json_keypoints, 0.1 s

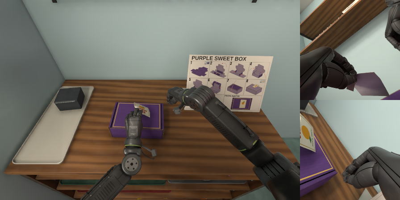R 583 -102 984, 23 12 -96, 86 43 26, 0, tips 12 37 104, 18 44 106, 3 43 105, -10 42 102, -23 44 92. L 509 37 995, 94 -9 -33, -33 -5 -94, 0, tips 13 -37 104, 18 -45 104, 4 -47 104, -8 -34 55, -18 -33 50. Base. Camera 134 -2 1467, 69 -1 -72, -1 -100 0
{"right": {"points": [554.5, -115.8, 1100.2, 573.9, -105.8, 981.7, 591.2, -97.2, 987.0], "thumb": [12.0, 37.5, 103.7], "index": [18.2, 44.4, 106.0], "middle": [3.0, 43.3, 105.1], "ring": [-10.1, 42.3, 102.4], "little": [-22.9, 44.0, 92.2]}, "left": {"points": [396.3, 47.4, 1034.9, 505.8, 36.1, 986.0, 512.5, 37.0, 1004.8], "thumb": [12.7, -37.0, 103.6], "index": [18.0, -44.9, 104.1], "middle": [4.2, -47.2, 104.3], "ring": [-8.2, -33.8, 55.4], "little": [-18.2, -33.0, 50.2]}, "base": [0.0, 0.0, 0.000]}

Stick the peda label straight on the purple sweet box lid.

{"right": {"points": [554.5, -115.5, 1100.1, 573.9, -105.7, 981.7, 591.2, -97.0, 986.9], "thumb": [12.6, 40.9, 102.5], "index": [17.7, 41.3, 104.8], "middle": [3.2, 42.3, 104.6], "ring": [-10.1, 42.4, 102.3], "little": [-22.8, 44.6, 92.2]}, "left": {"points": [397.3, 46.0, 1022.0, 503.4, 36.5, 965.8, 511.3, 37.3, 984.2], "thumb": [13.6, -43.0, 101.4], "index": [17.6, -39.3, 101.7], "middle": [3.6, -44.3, 103.3], "ring": [-8.0, -33.8, 55.4], "little": [-18.0, -33.0, 50.2]}, "base": [-0.1, -0.1, 0.000]}
